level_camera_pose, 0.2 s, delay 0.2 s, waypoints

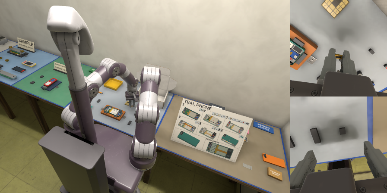R 66 942 757, 0 100 0, 92 0 -40, 94. L -28 942 948, 1 100 1, 99 -1 17, 14. Base. Camera 1008, 5 67 74, 100 -8 0
R517735439500600500592500460094 L493736487501600501599499517014 B500500500

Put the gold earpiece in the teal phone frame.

L467736484500600501580500560011
